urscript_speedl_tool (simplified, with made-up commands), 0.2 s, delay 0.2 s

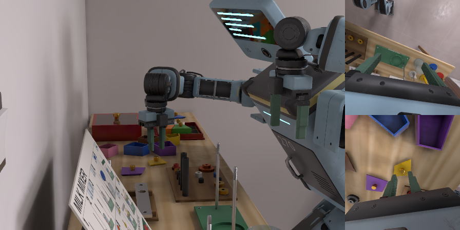R -50 476 1662, 0 100 0, 83 0 56, 30. L 259 279 1137, 0 100 0, 27 0 -96, 110. Base. Camera 537, 0 22 98, 100 -1 0

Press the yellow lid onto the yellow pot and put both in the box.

right: speedl(in_tool([0.002, 0.000, 0.061, 0.00, 0.00, 0.00]), a=5)
right: rq_move(186)
left: speedl(in_tool([0.000, 0.000, 0.000, 0.00, 0.00, 0.00]), a=5)
left: rq_move(0)
set_base([0.000, 0.000, 0.00])
